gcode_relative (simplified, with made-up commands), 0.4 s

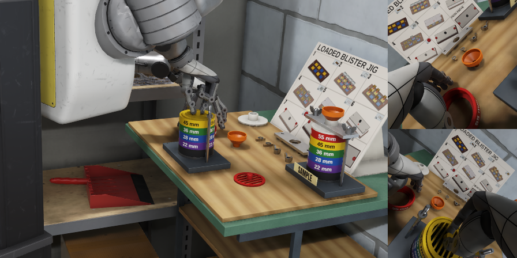R 520 63 153, 0 0 -100, 92 -38 0, 1, tips 16 37 134, 18 61 136, 7 49 67, -11 47 60. L 660 174 48, 0 0 -100, -80 60 0, 104, tips 9 10 133, 25 -112 135, 6 -111 136, -11 -112 132. Base. Camera -668 -1013 685, 69 63 -34, 69 -72 6

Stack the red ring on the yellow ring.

T1 G91 G1 X0.7 Y-0.3 Z-14.5 A0.0 B0.0 C0.0 S0.0
T2 G91 G1 X-0.4 Y0.4 Z-9.8 A0.0 B0.0 C0.0 S103.4
